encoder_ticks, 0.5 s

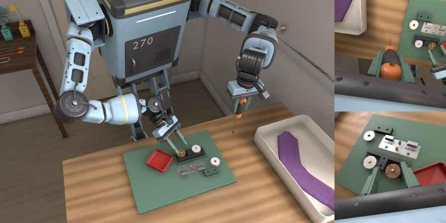R joints 81 35 -110 115 4 -62 -89, 451 -82 62, 67 26 -69, 36 -93 0, 46. L joints 96 26 -76 86 -100 100 42, 526 130 248, -1 1 -100, -28 -96 0, 31. Torso joints 480. Base. Camera 993 -450 942, -61 35 -72, 51 86 -1
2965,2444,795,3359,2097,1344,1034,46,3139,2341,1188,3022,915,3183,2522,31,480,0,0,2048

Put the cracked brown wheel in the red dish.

2945,2432,792,3316,2077,1371,1041,46,3139,2341,1188,3023,915,3183,2522,0,480,0,0,2048
